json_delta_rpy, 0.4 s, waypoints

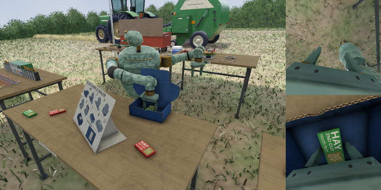R 559 66 32, 1 -1 -100, -48 -88 0, 75. L 218 502 164, -1 -1 -100, 30 -95 0, 76. Base. Camera 1586 5 623, -91 1 -42, 3 100 -4

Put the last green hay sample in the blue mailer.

{"right": {"position": {"x": -1.2, "y": -4.9, "z": 65.6}}, "left": {"position": {"x": 0.0, "y": -0.1, "z": 0.1}}, "base": {"forward": 0.0, "left": 0.1, "turn_left": 0.0}}
